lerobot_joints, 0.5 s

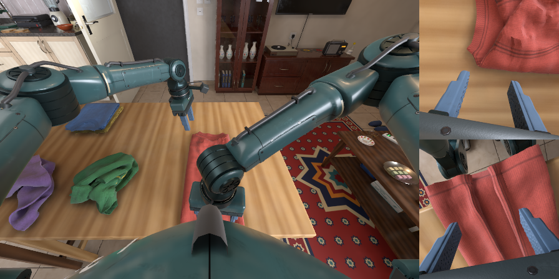R joints 103 12 -111 129 88 -68 -58, 252 -16 864, 0 0 -100, 12 99 0, 76. L joints 94 15 -104 57 107 -76 -61, 592 81 895, 0 -14 -99, -98 18 -3, 50. Torso joints 351. Base. Head 0 45. Camera 110 0 1281, 71 0 -71, 0 -100 0
{"right_j1.pos": 102.7, "right_j2.pos": 12.2, "right_j3.pos": -111.4, "right_j4.pos": 129.0, "right_j5.pos": 88.2, "right_j6.pos": -67.6, "right_j7.pos": -58.1, "right_grip.pos": 69, "left_j1.pos": 94.0, "left_j2.pos": 15.0, "left_j3.pos": -104.0, "left_j4.pos": 57.1, "left_j5.pos": 106.8, "left_j6.pos": -75.9, "left_j7.pos": -60.9, "left_grip.pos": 46, "t1.pos": 350.8, "forward.pos": 0.0, "left.pos": 0.0, "turn_left.pos": 0.0, "pan.pos": 0.0, "tilt.pos": 45.1}

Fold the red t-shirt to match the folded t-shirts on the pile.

{"right_j1.pos": 105.1, "right_j2.pos": 20.7, "right_j3.pos": -111.6, "right_j4.pos": 122.7, "right_j5.pos": 93.8, "right_j6.pos": -68.7, "right_j7.pos": -57.4, "right_grip.pos": 45, "left_j1.pos": 93.7, "left_j2.pos": 14.2, "left_j3.pos": -103.8, "left_j4.pos": 55.1, "left_j5.pos": 107.4, "left_j6.pos": -76.8, "left_j7.pos": -60.1, "left_grip.pos": 46, "t1.pos": 350.5, "forward.pos": 0.0, "left.pos": 0.0, "turn_left.pos": 0.0, "pan.pos": 0.0, "tilt.pos": 45.1}
